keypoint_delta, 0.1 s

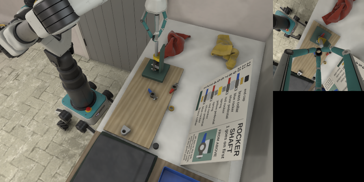R 48 662 736, 0 100 0, 91 0 -42, 17, tips 0 -14 199, 13 8 199, -14 8 199. Camera 937, -4 83 56, 100 5 0

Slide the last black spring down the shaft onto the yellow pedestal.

R509498513515500494488500507t500510497i486492495m513492495
